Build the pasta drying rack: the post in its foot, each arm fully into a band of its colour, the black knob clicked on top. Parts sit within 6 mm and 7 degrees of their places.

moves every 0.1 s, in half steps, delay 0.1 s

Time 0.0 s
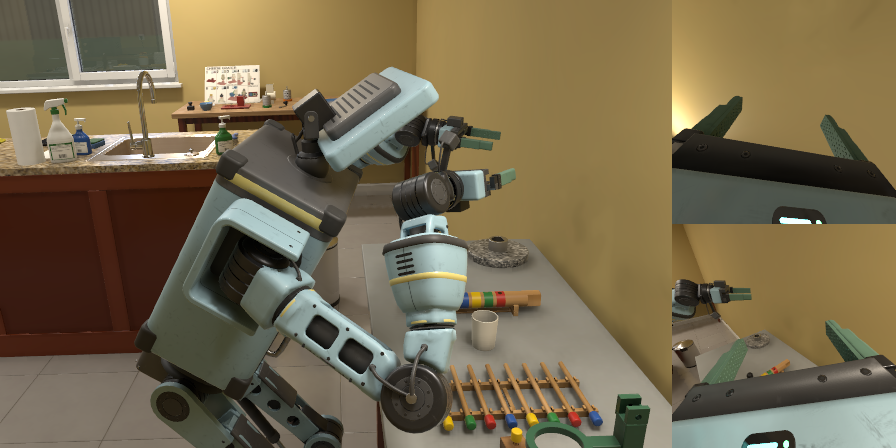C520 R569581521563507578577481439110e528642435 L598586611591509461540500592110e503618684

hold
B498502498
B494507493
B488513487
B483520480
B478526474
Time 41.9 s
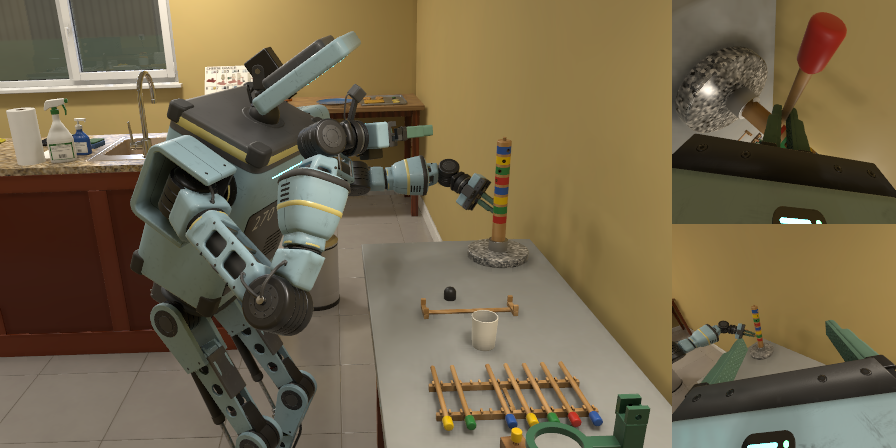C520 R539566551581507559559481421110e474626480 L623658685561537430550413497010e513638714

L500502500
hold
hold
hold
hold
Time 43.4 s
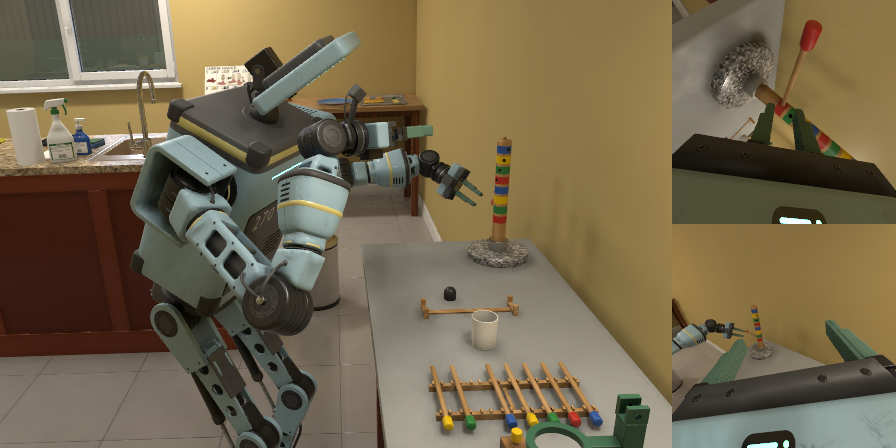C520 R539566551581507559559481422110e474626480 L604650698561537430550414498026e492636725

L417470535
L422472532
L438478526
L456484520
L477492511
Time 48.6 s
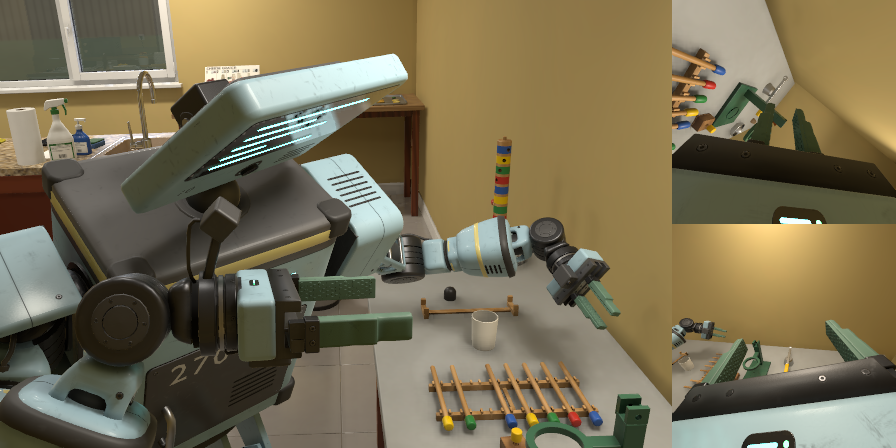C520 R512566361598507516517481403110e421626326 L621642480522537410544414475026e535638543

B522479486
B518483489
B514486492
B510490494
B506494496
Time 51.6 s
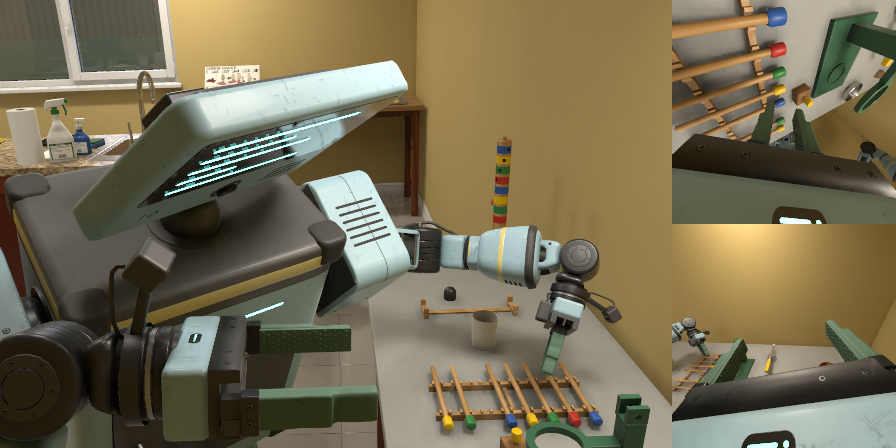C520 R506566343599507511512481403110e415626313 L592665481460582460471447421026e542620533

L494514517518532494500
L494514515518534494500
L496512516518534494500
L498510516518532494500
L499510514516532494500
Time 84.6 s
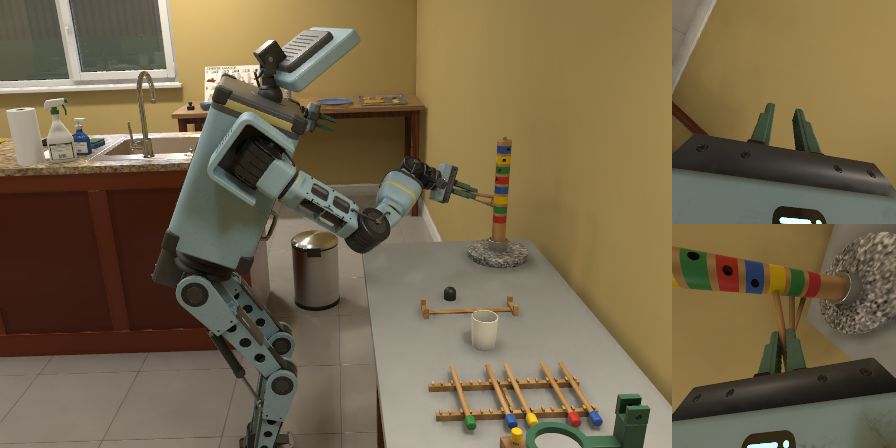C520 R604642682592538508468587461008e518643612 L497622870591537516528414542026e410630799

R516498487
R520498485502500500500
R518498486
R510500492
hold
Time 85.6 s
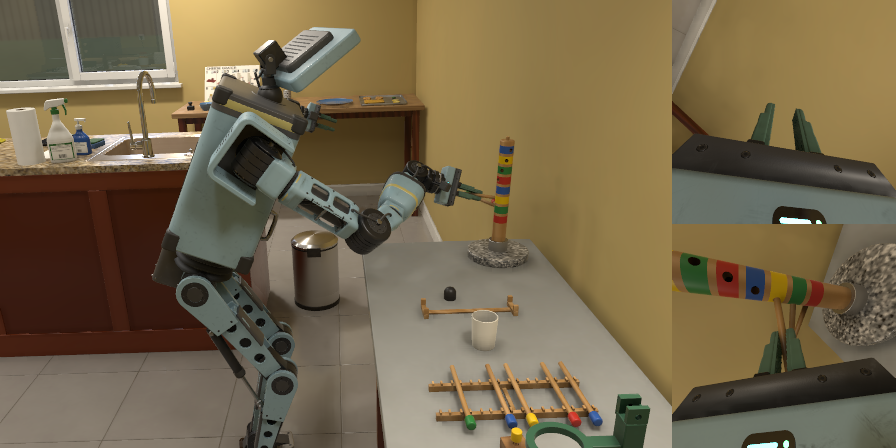C520 R607643680594533507473587458018e518643611 L497622870591537516528414542026e410630799

R500502502498500500500
hold
hold
hold
hold
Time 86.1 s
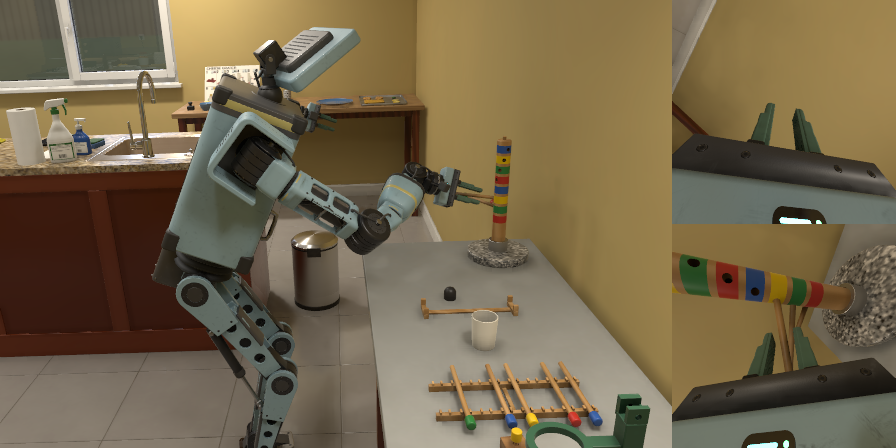C520 R607644680594533506473586457026e518643611 L497622870591537516528414542026e410630799

hold
hold
R476492498
R452486494
R441492479499494496500
R442502461496486493500
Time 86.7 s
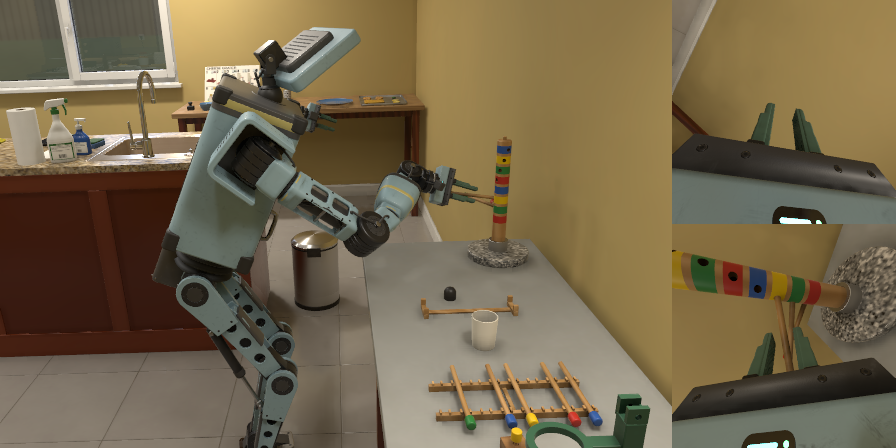C520 R600642680594532507474586457026e515647606 L497622870591537516528414542026e410630799

R443514438492476490500
R445522424491470487500e465512361
R447526416487468484500
R450524413485468484500
R452522414485468486500
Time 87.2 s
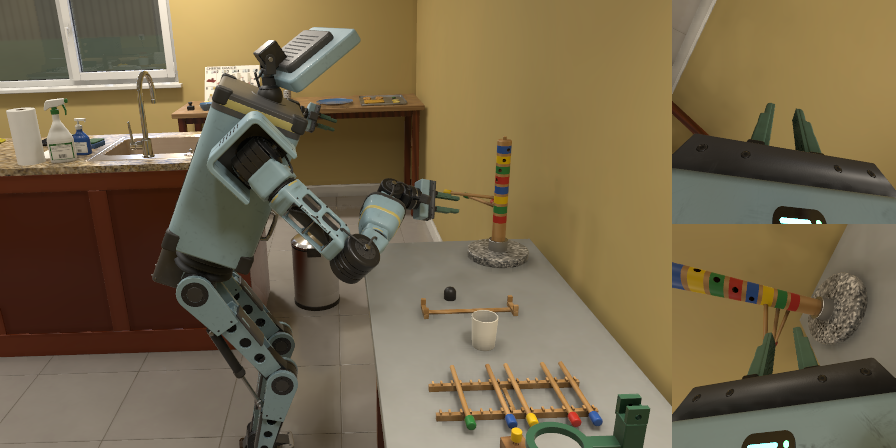C520 R585646661593523527496584446026e504649571 L497622870591537516528414542026e410630799

R454520414483470485500
R456518413481470485500
R458516413481470487500
R460516412481472487500
R464514415481472487500
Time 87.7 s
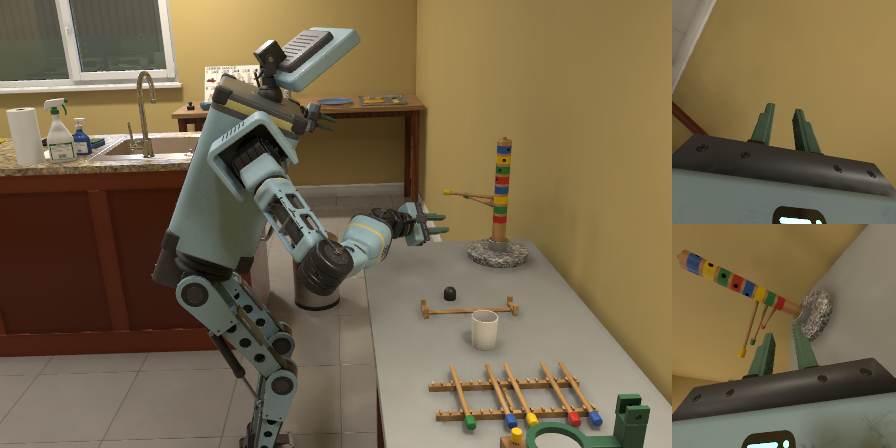C520 R572652634584517551526571434026e487634540 L497622870591537516528414542026e410630799

R466512415478472488500
R469512420478474488500
R474510438482480491500
R484508459487486495500
R487504468491488496500
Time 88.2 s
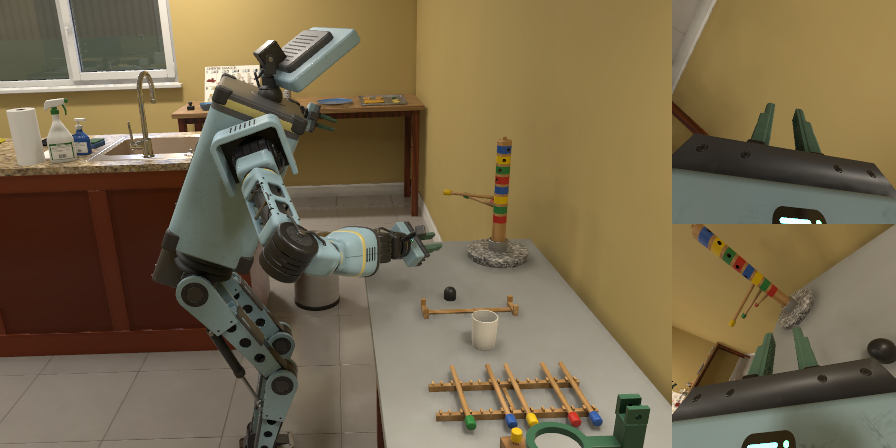C520 R564654616574520564545555430026e472620527 L497622870591537516528414542026e410630799

R489504470491490496500
R487504468489490495500
R488504466487488495500
R487506462486488497500
R486504459486488497500
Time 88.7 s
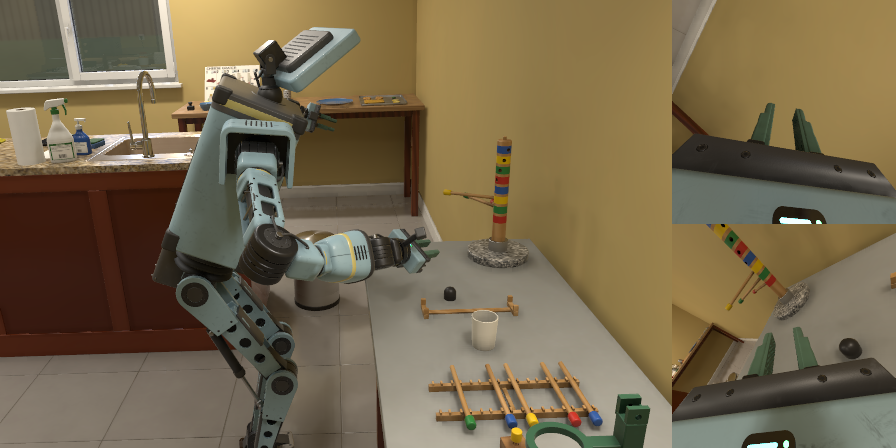C520 R560656606568525569555545430026e461623526 L497622870591537516528414542026e410630799

R485504455485486494500
R480506441481482493500
R474508430477478494500
R471508427472474495500
R471508429472474497500
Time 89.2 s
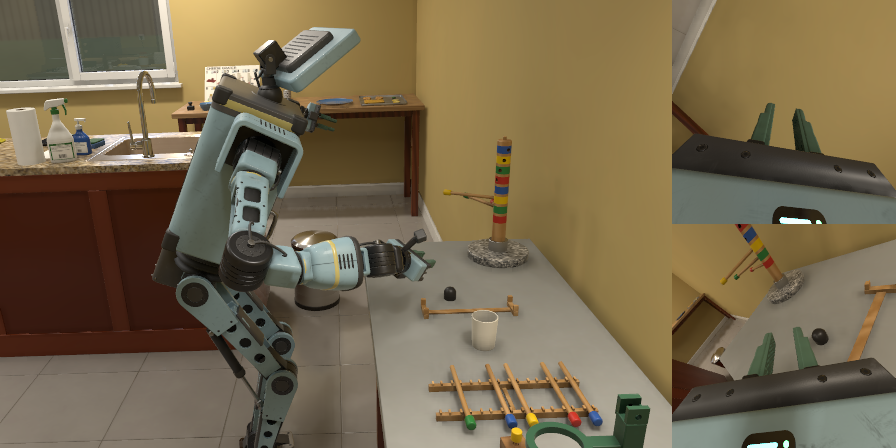C520 R554658592558535574567531433026e450624526 L497622870591537516528414542026e410630799

R471508433472474497500
R473508435472476497500
R472508437472476497500
R470508439471474499500
R470508441471474501500
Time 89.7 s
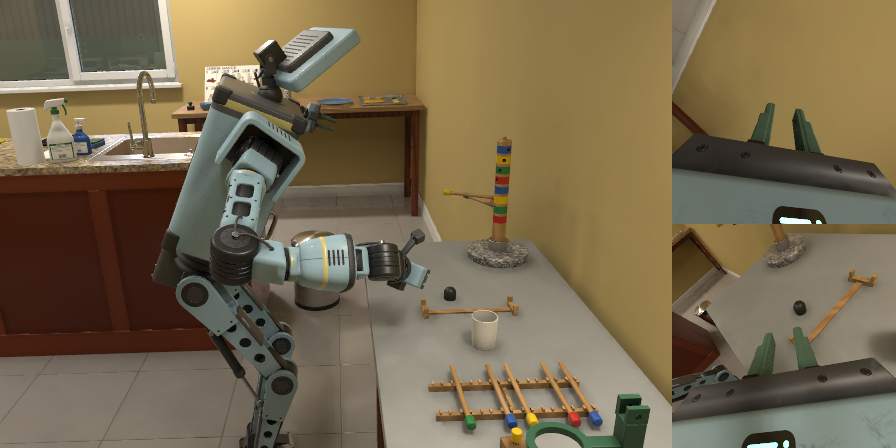C520 R545660572539556573584511446026e447619524 L497622870591537516528414542026e410630799

R471508443471476501500
R470508445470476503500
R468508449470476503500
R467508450472476503500
R470506457474478504500
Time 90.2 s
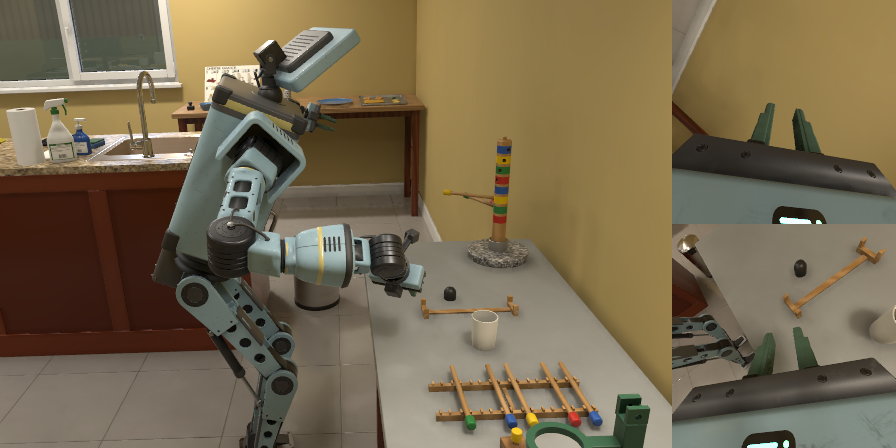C520 R536662557523575563594501465026e447615523 L497622870591537516528414542026e410630799

R475504467478482505500
R483504477484488504500
R492502490
hold
hold
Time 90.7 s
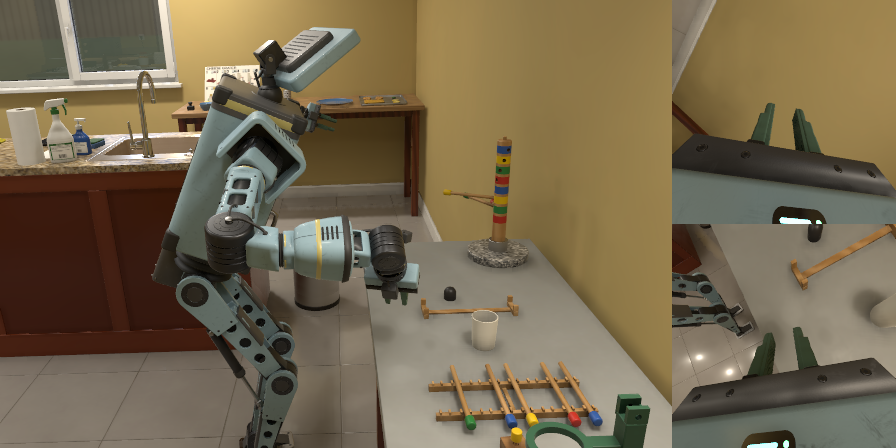C520 R532663552515582555596500474026e447613523 L497622870591537516528414542026e410630799

R500500500
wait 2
B500498501
B500495503
B499491504
R500502498 B499487505
B499483507
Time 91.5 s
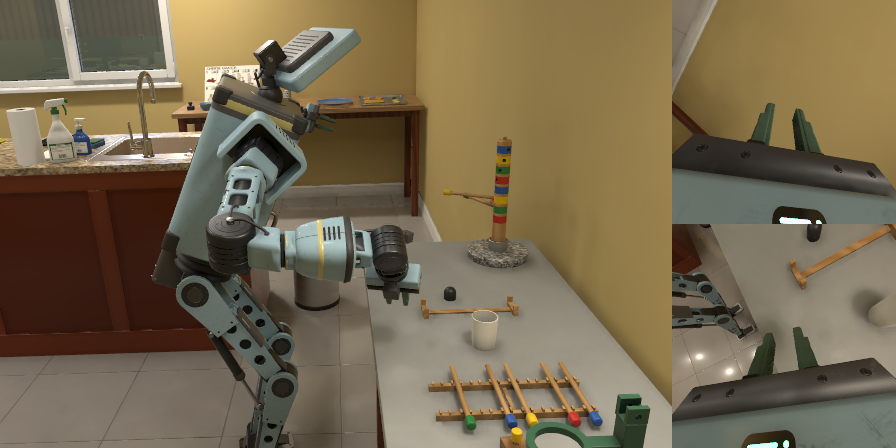C520 R533663550514582555597500475026e449613519 L495622867591537517527414542026e408630795

B500481508
B500478510
B499475511
B499472512
B499470512
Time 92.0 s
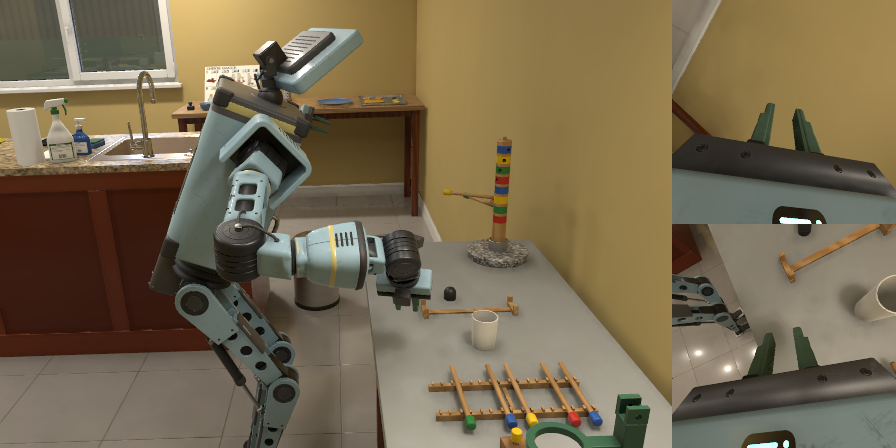C520 R539663542513582556598500478026e456613508 L490622858591537520526414543026e405630782

B499468514
B499466515
B499465515
B498463515
B498462516
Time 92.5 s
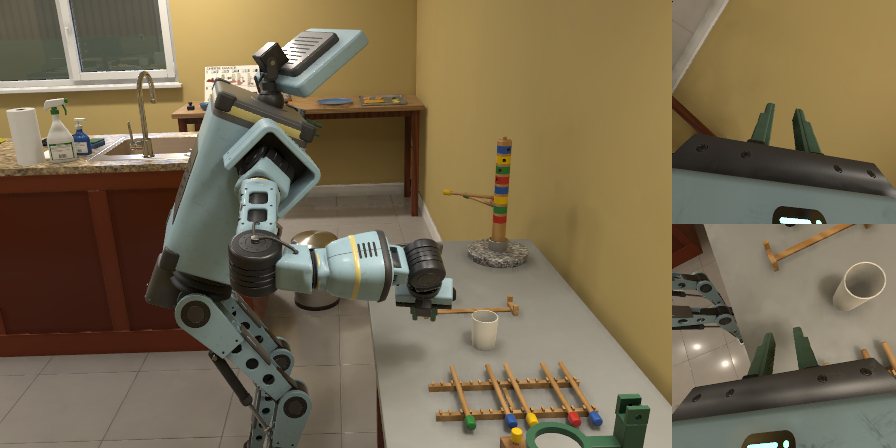C520 R547663530510582557599500483026e466613491 L481622843589537525524414545026e400630762

B499461517
B499461517
B499461517
B499462517
B499462516
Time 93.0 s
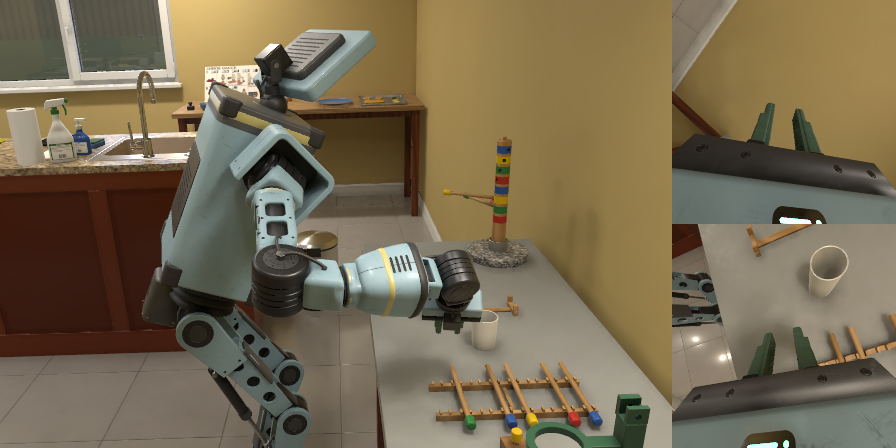C520 R558663517506582557599500490026e480613472 L472622825588537531521414546026e396630739

B499463516
B499464515
B499466515
B499468514
B499470513
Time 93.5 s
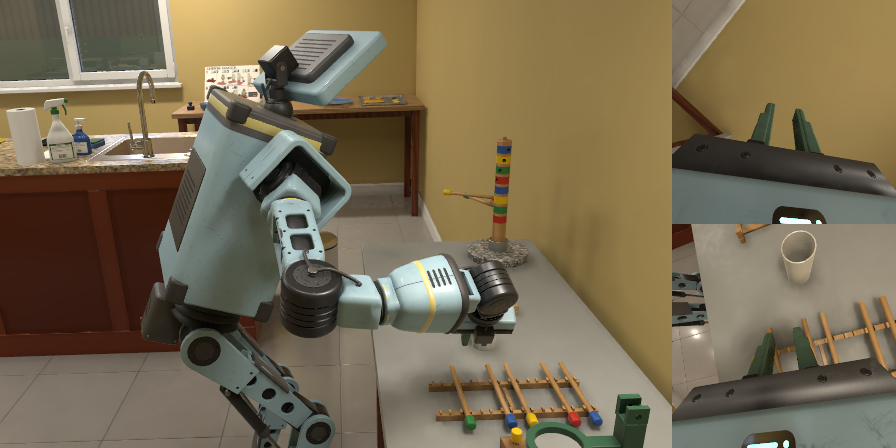C520 R568663505503582557600500495026e493613457 L465622808586537536518414547026e394630718

B499472512
B499474511
B499477510
B499480508
B499484507
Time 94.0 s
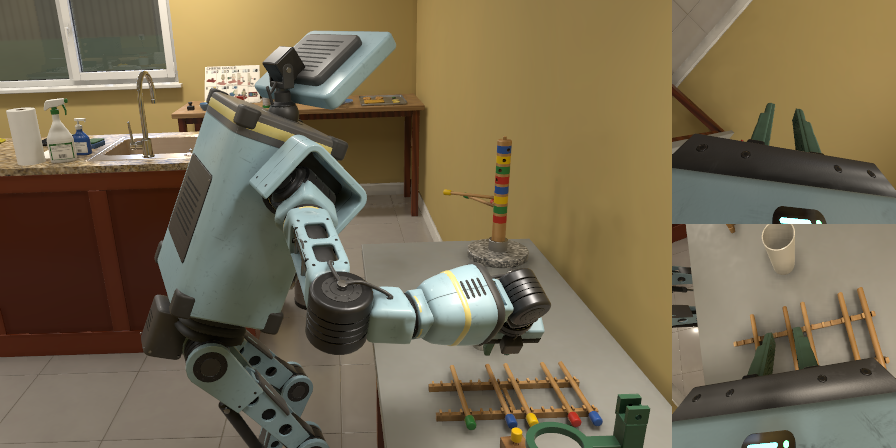C520 R577663496500582557600500500026e503613446 L460622794584537540516414548026e394630703

B499487506
B500490504
B500494503
B500497501
hold
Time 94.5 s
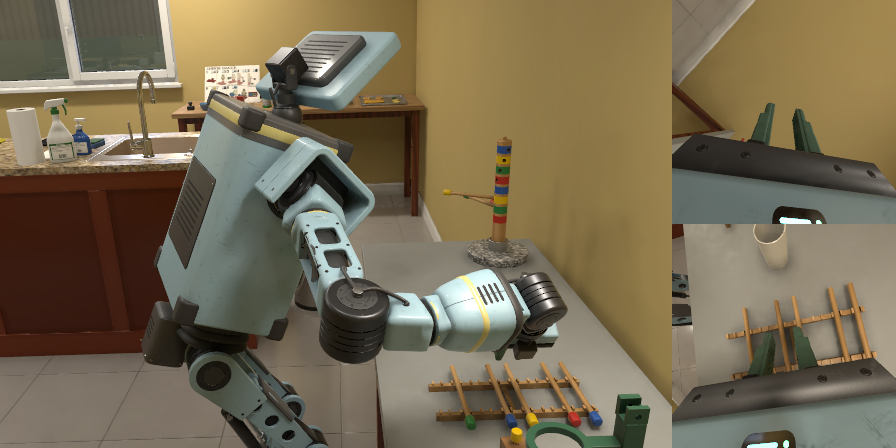C520 R580663494499582557600500501026e506613442 L458622790583537541515414548026e394630698

hold
hold
hold
R497526503
R496550507
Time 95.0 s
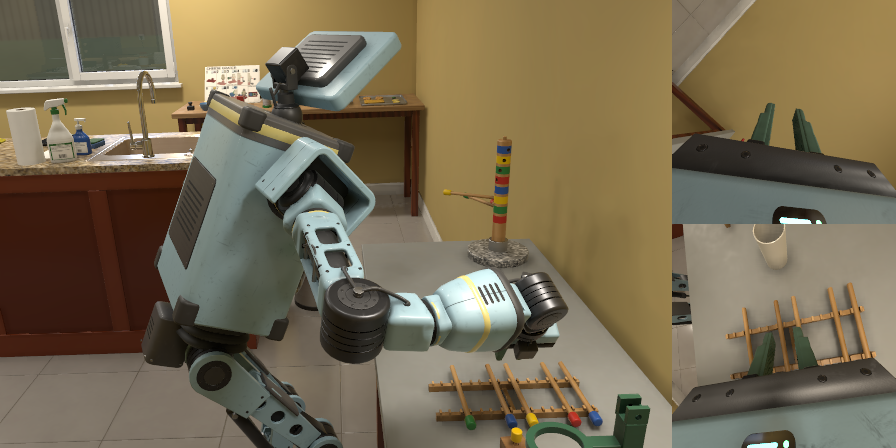C520 R580665494499582557600500501026e506613442 L458622790583537541515414548026e394630698

R497558505
R497550503
R497530503
hold
hold
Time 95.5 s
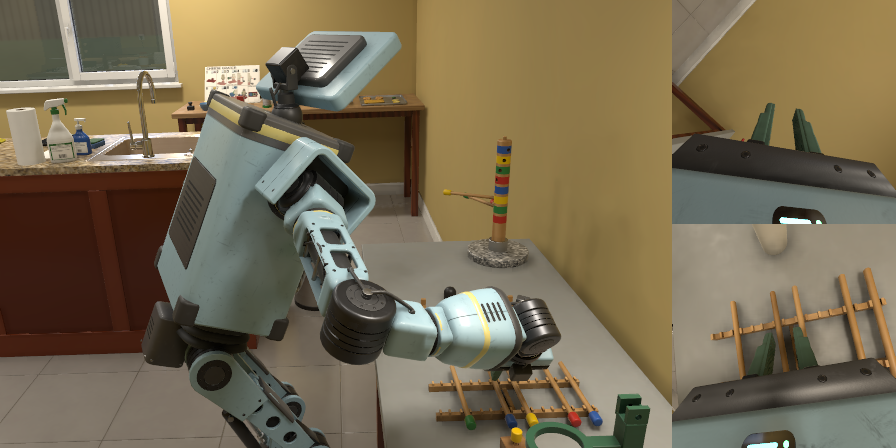C520 R579675496499582557600500501026e507614443 L458622790583537541515414548026e394630698

R500500500
R498504500
R493514504
R486524507
R488530505500502500500
R493530504
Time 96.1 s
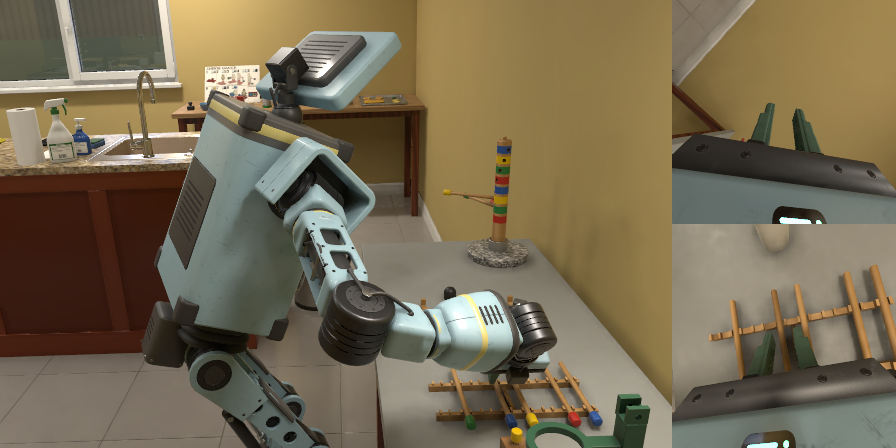C520 R577679496499582557600500501026e506615443 L458622790583537541515414548026e394630698

R496528501
R498526500
R500516500
hold
hold
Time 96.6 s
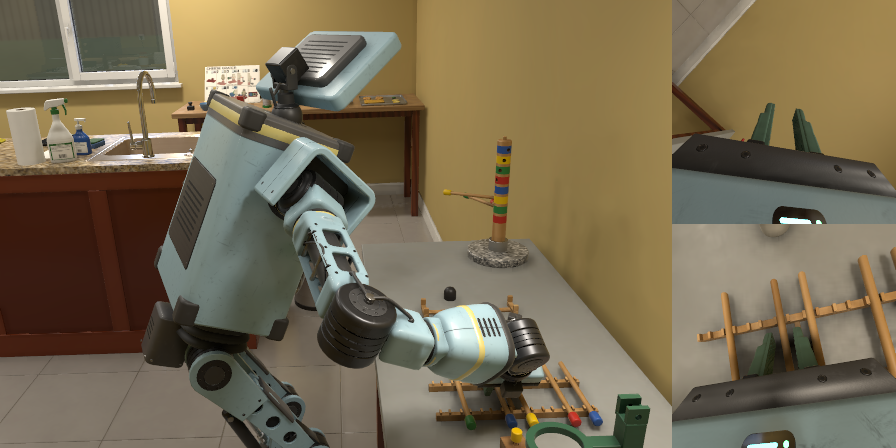C520 R576685497500582557600500500026e507616443 L458622790583537541515414548026e394630698

R500500500500500500474
hold
hold
hold
hold
hold
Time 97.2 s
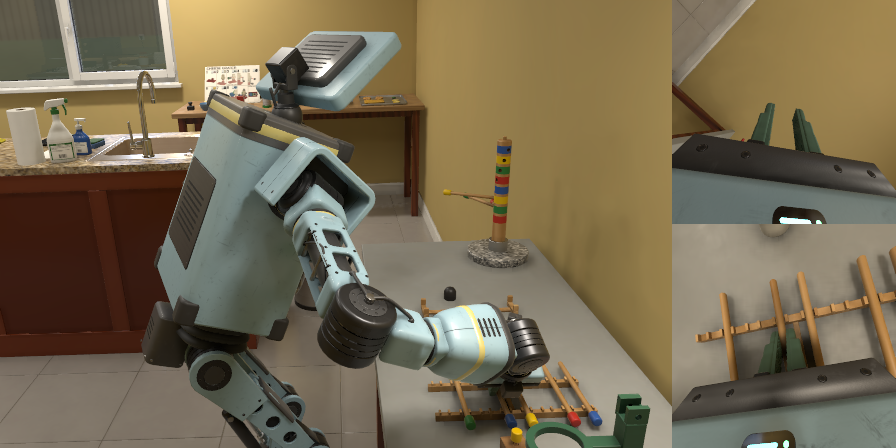C520 R576685497500582557600500500009e507616443 L458622790583537541515414548026e394630698

R502478500502500500500
R505454505504502499500
R515444520513508499500
R526446535523512500500
R532446545529516499500e505508503
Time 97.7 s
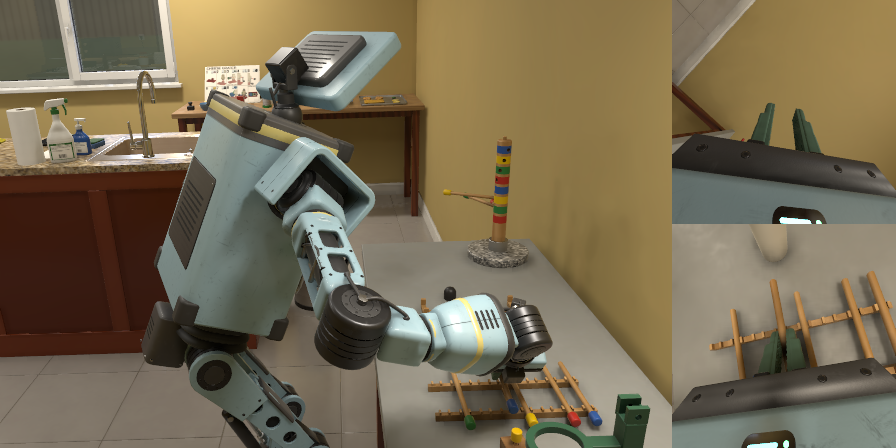C520 R580673502504574567600500494009e506616443 L458622790583537541515414548026e394630698

R532446551533520500500
R531444555535520501500
R529444559534518502500
R526446562534518504500
R522446567533518506500
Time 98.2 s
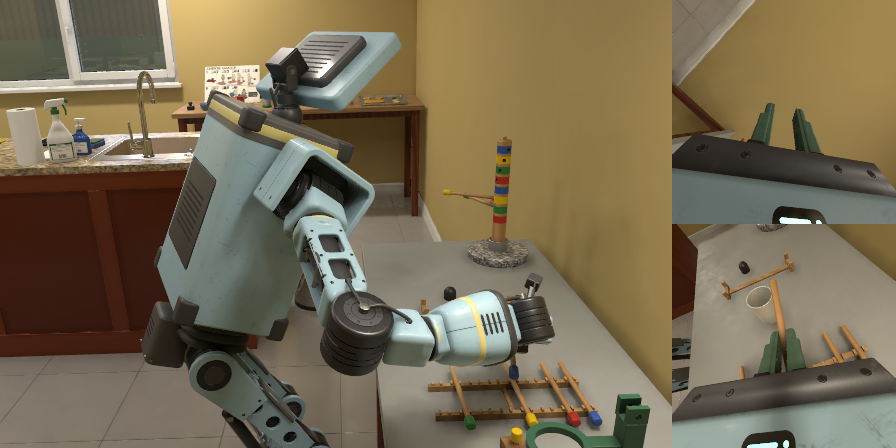C520 R588659516515553584598506479008e507621445 L458622790583537541515414548026e394630698

R519446571535518509500
R516446574534518511500
R513446580532518512500
R510448583532518514500
R509450589531518518500
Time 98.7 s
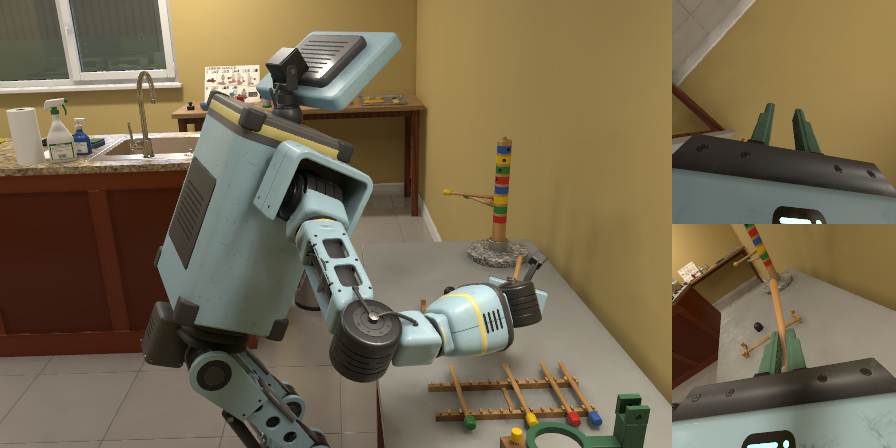C520 R592643539527525593590527467008e511625448 L458622790583537541515414548026e394630698

R505454596528518519500
R503456602526518521500
R500462599524516520500
R499474576518512517500
R499484553512508511500
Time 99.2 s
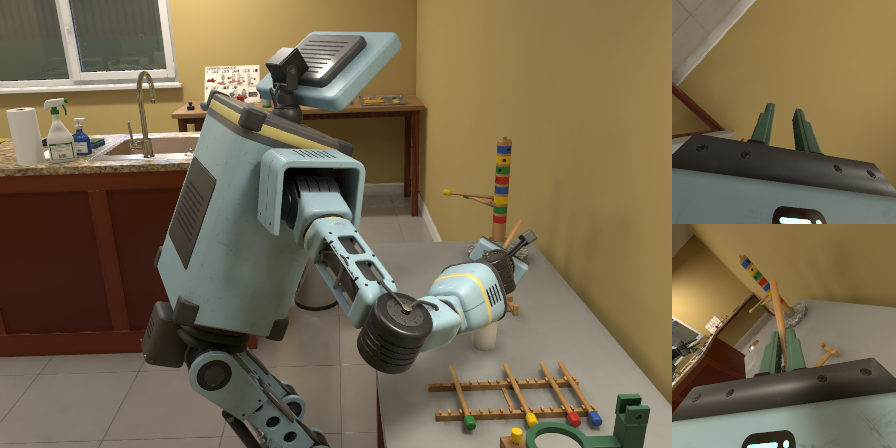C520 R593634564536511592579550463008e524624452 L458622790583537541515414548026e394630698

R498490543508506508500
R498490541506506510500
R498490539506506510500
R499490537506506508500
R498494532504506507500
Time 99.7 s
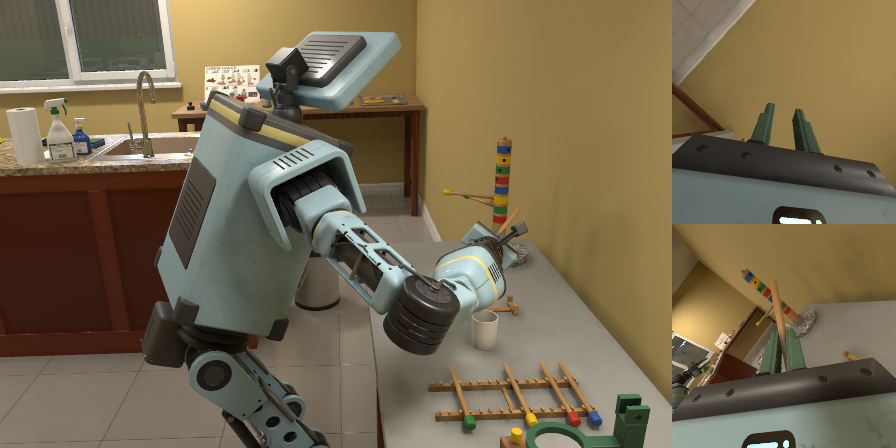C520 R593631574540508591573557463008e534617456 L458622790583537541515414548026e394630698

R498494531504506507500
R498496531504504509500
R498496532504504509500
R500494533504504507500
R498494547506506510500e532508535
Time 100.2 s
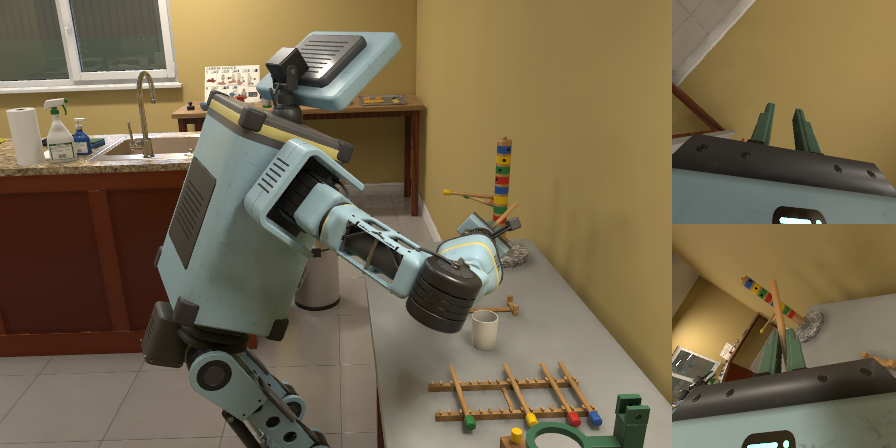C520 R593629583544507590567564462008e543613462 L458622790583537541515414548026e394630698

R497492578506512518500e553516561
R495490600507514522500e567518587
R495494608506514524500
R497494611506516524500
R495498608504516524500
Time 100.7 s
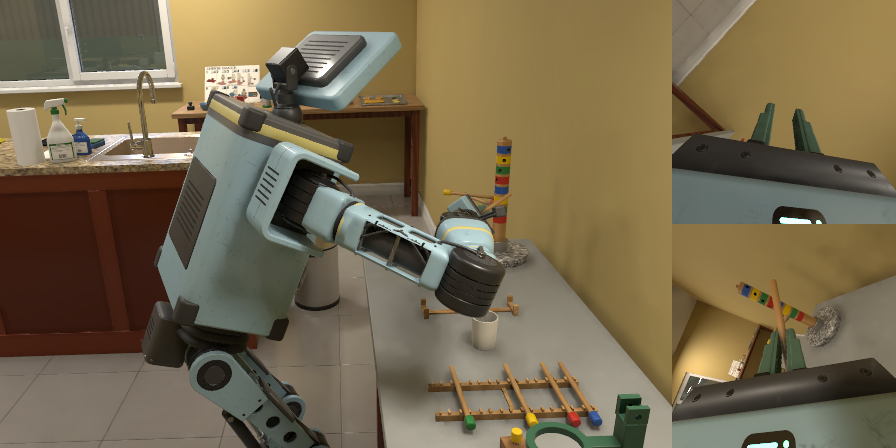C520 R592627609553511584548578460008e559618485 L458622790583537541515414548026e394630698

R495500608504516526500
R495502608502516525500
R497504609500518523500e523506631
R497506609499518522500
R497506609499516522500
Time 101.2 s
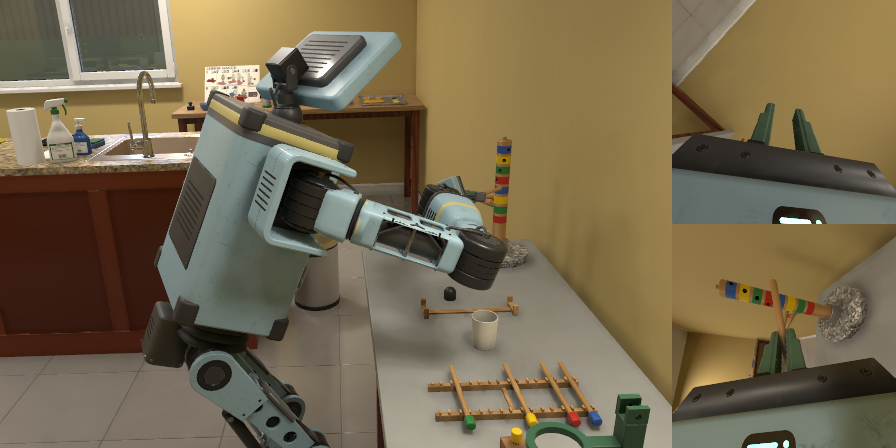C520 R591628639561523576522587456008e566621520 L458622790583537541515414548026e394630698

R500508607499516522500
R500510607497518520500
R500512605495518519500
R501512593496516517500
R502508573497512514500
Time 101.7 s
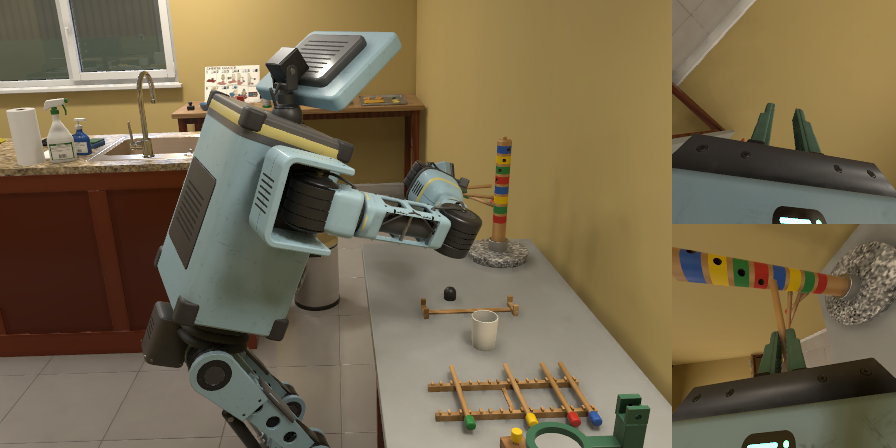C520 R591631669567539564496587451008e560619555 L458622790583537541515414548026e394630698

R503506546498508508500
R503504519499504504500
hold
hold
hold
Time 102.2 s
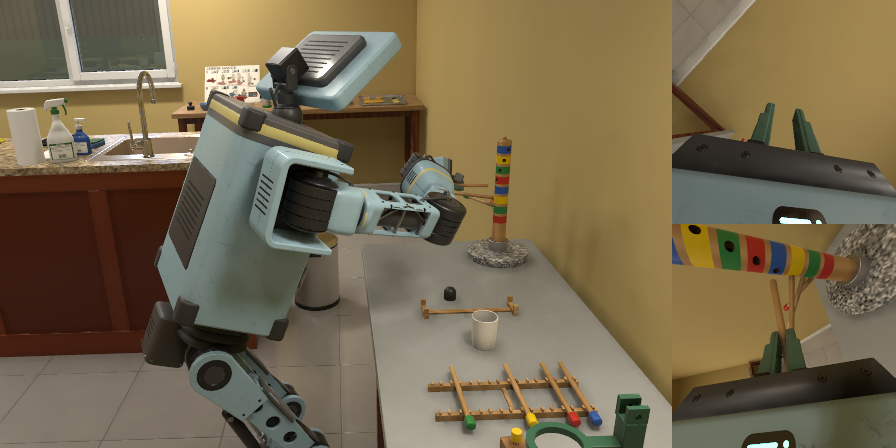C520 R591632673567541562493587450008e556618562 L458622790583537541515414548026e394630698

R511508497500498502500
R520514495
R521512499501498502500
R517506504
R515504506
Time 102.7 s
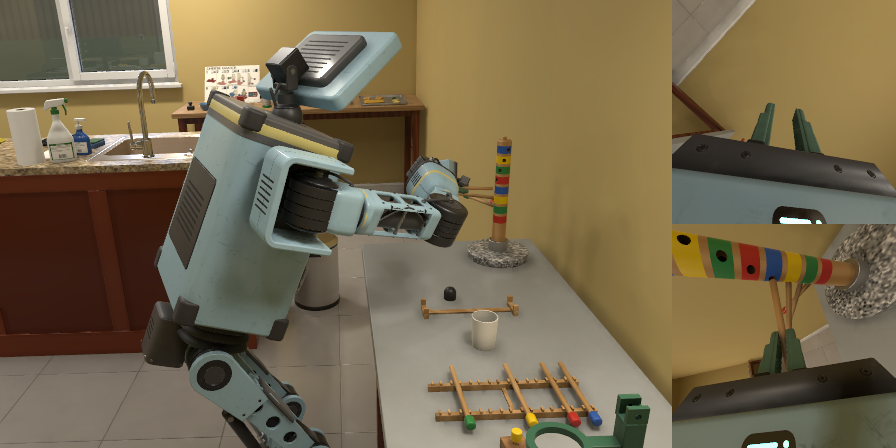C520 R595634673566542563492587451008e556619561 L458622790583537541515414548026e394630698

R513502505e500490506
R516500502
R517498496
R512500495
hold
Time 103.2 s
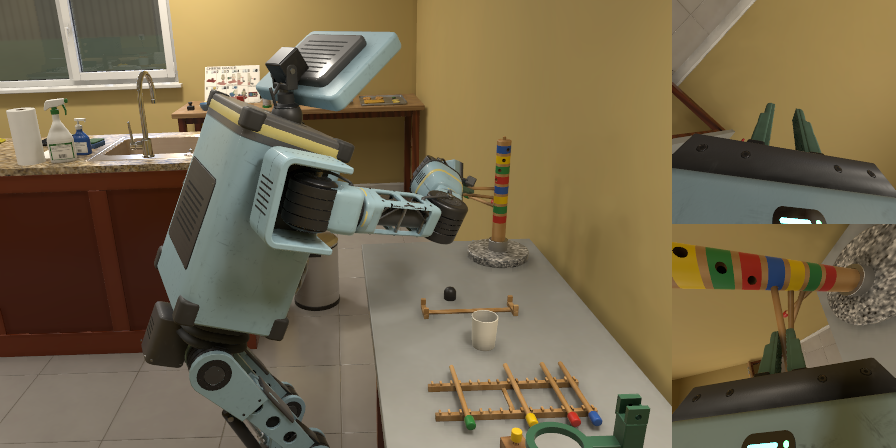C520 R599634673566542563492587451008e557617561 L458622790583537541515414548026e394630698

hold
hold
hold
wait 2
R511498499
R519498497
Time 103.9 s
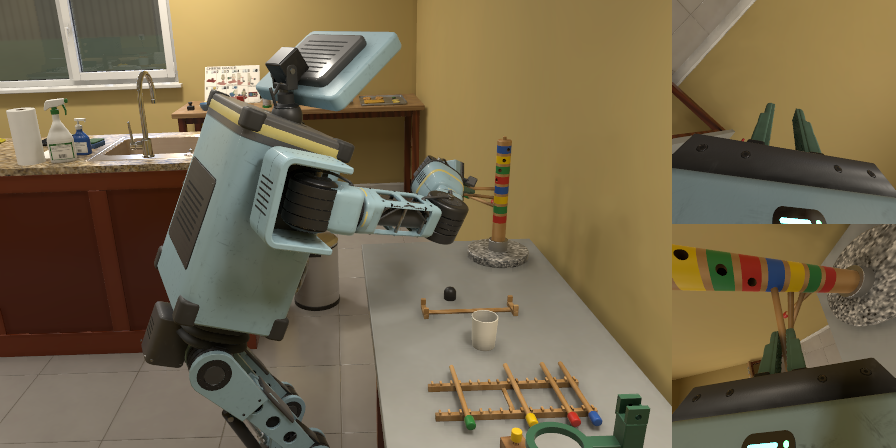C520 R600634673566542563492587451008e557617561 L458622790583537541515414548026e394630698

R524498496500500502500
R521498497
R515500498
hold
R500504498500502494500
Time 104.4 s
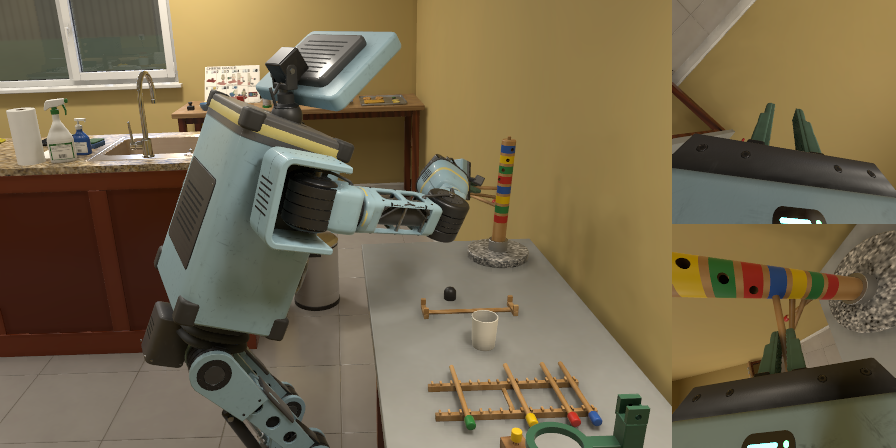C520 R603634673565543563491587451008e557616561 L458622790583537541515414548026e394630698

R498508500499502489500
R494508500499500489500
R492508500499500489518
hold
hold
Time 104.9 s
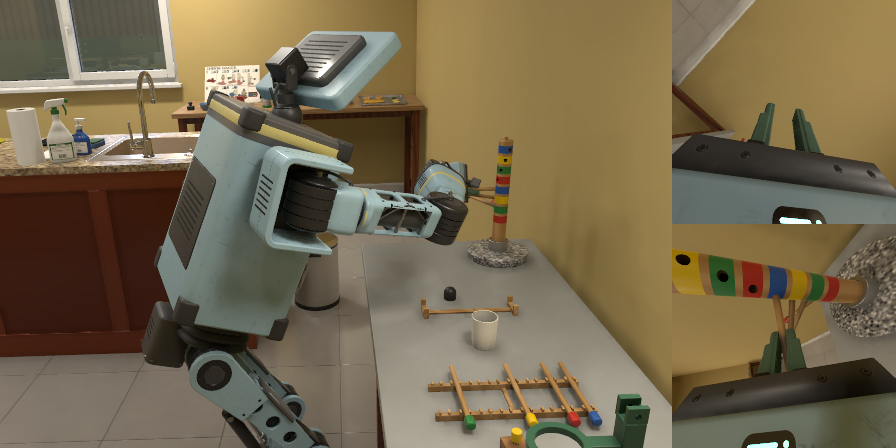C520 R602636672569537562498586450026e557618561 L458622790583537541515414548026e394630698

hold
R498500501
hold
hold
hold
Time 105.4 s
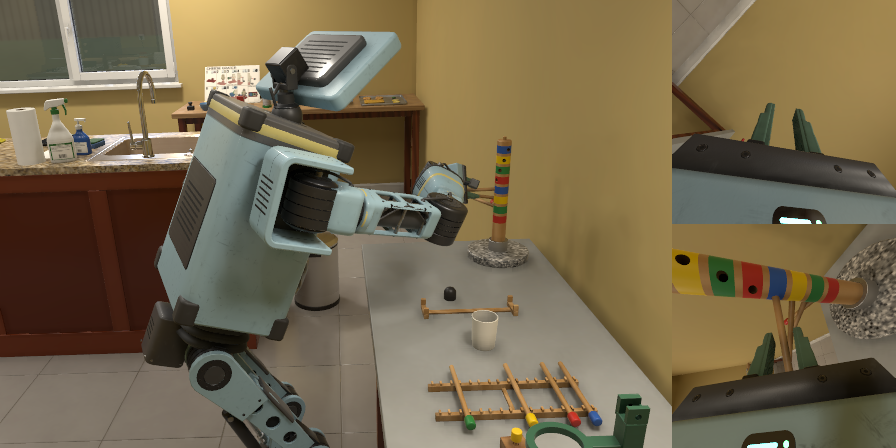C520 R602636673569537562498586450027e557618561 L458622790583537541515414548026e394630698

R484490483
R469484466
R470490447500494494500
R480504431499488489500
R496522417498484483500
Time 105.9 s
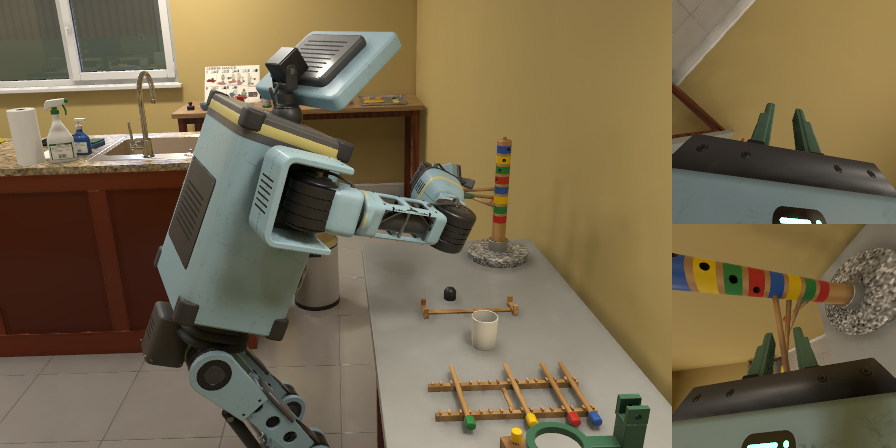C520 R596634660567534566506586449027e561621549 L458622790583537541515414548026e394630698

R507532407497480479500e526518381
R512536402496476476500e520512373
R515532401496476476500e509508372
R515534401493476478500
R515532401492476475500
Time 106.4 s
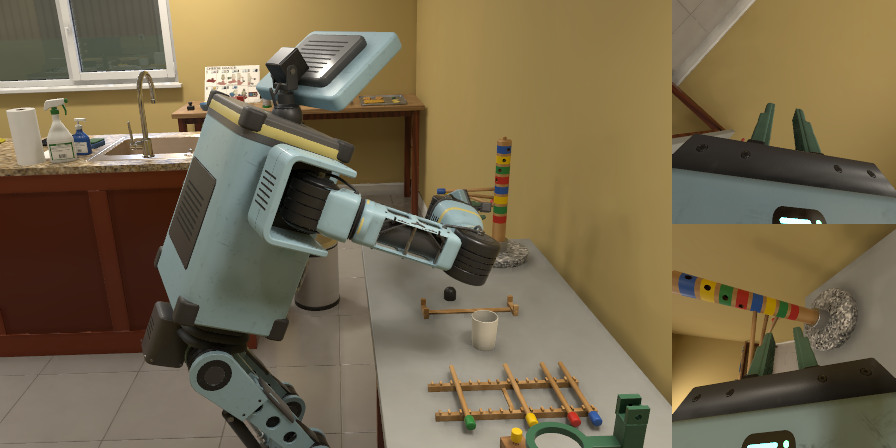C520 R599643636560524577533580450027e565624516 L458622790583537541515414548026e394630698

R517530401492476475500
R517528399489478477500
R517526399487478478500
R517524399487478476500
R517524399485478478500
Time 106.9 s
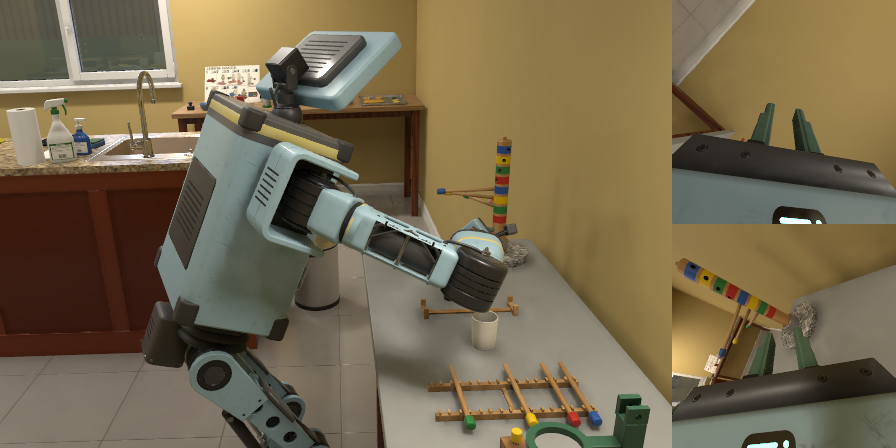C520 R604650608548520586560564452027e559622488 L458622790583537541515414548026e394630698

R517524399483478477500
R518520397483478477500
R516524395481480479500
R514520396478480480500
R512522396478478482500
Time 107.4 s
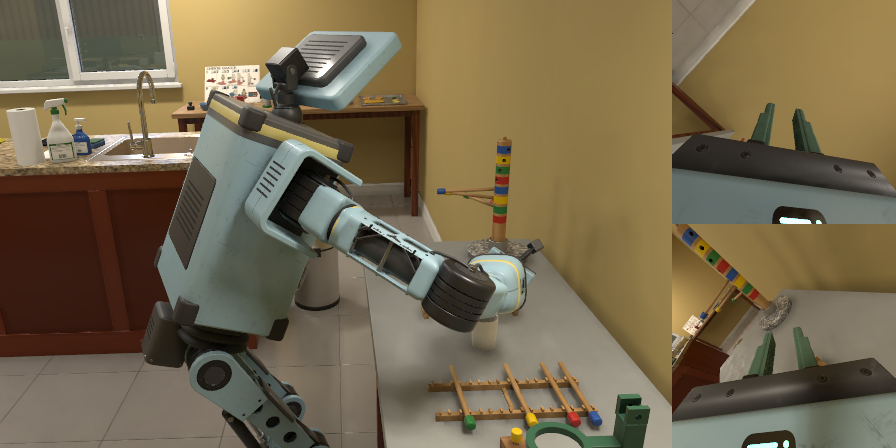C520 R608656579535528589580541456027e548618469 L458622790583537541515414548026e394630698

R512522394477478484500
R510522393475480483500
R508520393473480483500
R506522392472480487500
R503524391472478489500
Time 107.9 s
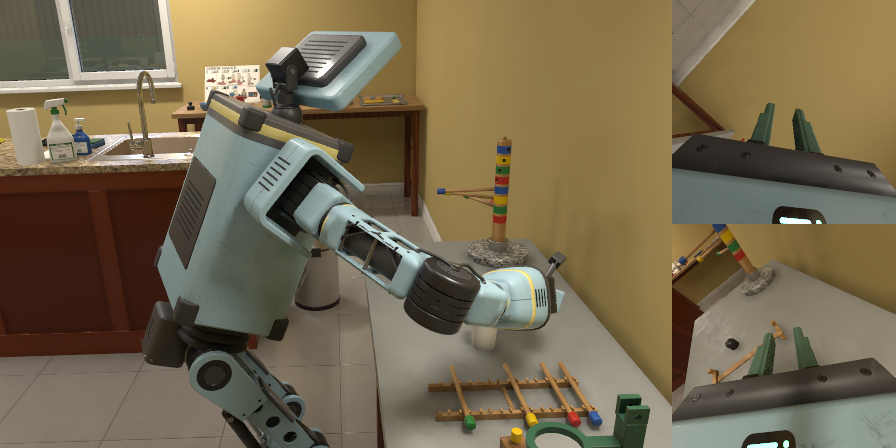C520 R610662550524545586592518465027e539611458 L458622790583537541515414548026e394630698

R501524391472478489500
R497524390471478491500
R495524389469478492500
R493526389468478494500
R489528390470478497500
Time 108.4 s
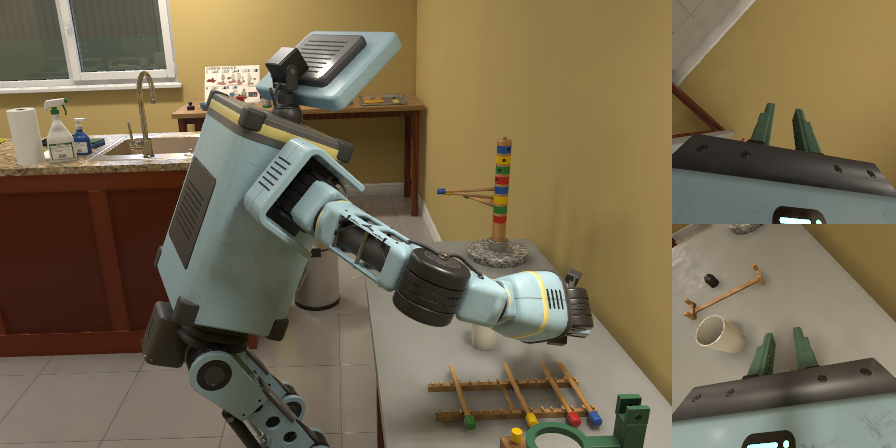C520 R609669520511566574598503483027e535605453 L458622790583537541515414548026e394630698

R486528391471480499500
R484526399471480499500
R486522418475482500500
R488516441483488502500
R493508469491494502500
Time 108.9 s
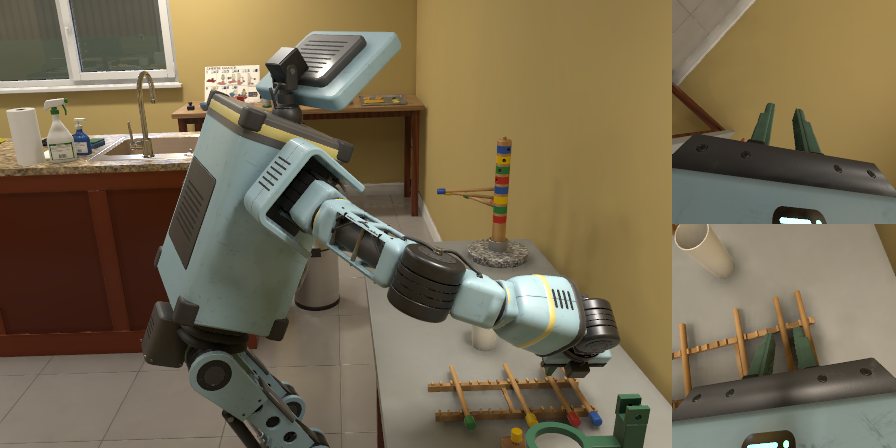C520 R605675495500582558600500499027e533603452 L458622790583537541515414548026e394630698

hold
hold
hold
hold
R501512511
R501524521500498498500
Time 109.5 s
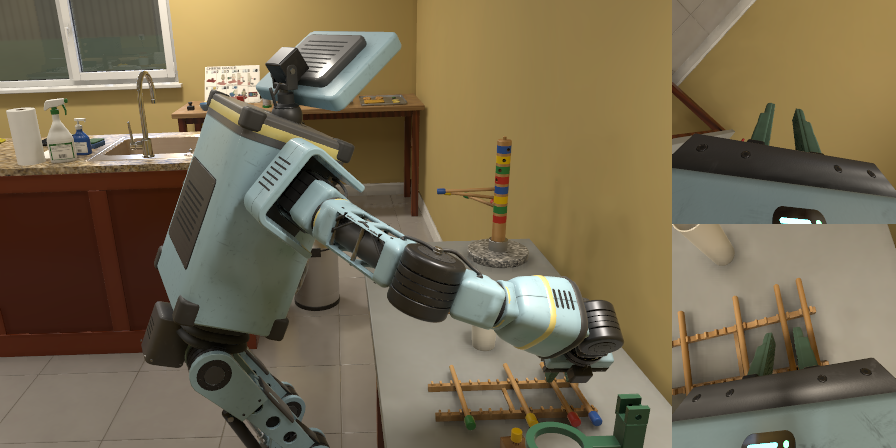C520 R605676495500582557600500500027e534604452 L458622790583537541515414548026e394630698

R499532520
R499532510
R499530504
R500526500
R500516500
